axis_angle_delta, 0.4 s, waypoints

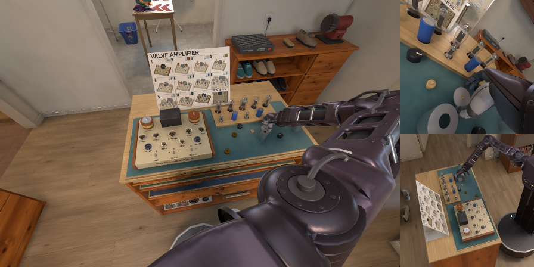R 323 -595 29, 0 0 -100, 77 -64 0, 49, tips 13 10 105, 20 73 106, 5 71 105, -8 34 55, -18 33 49. Base. Head -35 53. Camera 112 -47 614, 50 -34 -80, -57 -82 0

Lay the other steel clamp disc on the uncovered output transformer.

position: 0.0 0.0 -0.6; rotation: -0.78 -0.42 -0.47 0.1; gripper: 5.1; thumb: 0.0 -0.3 0.0; index: 0.0 -0.2 0.0; middle: 0.0 -0.1 0.0; ring: 0.0 0.0 0.1; little: 0.0 0.0 0.1
base: 0.0 0.0 0.0
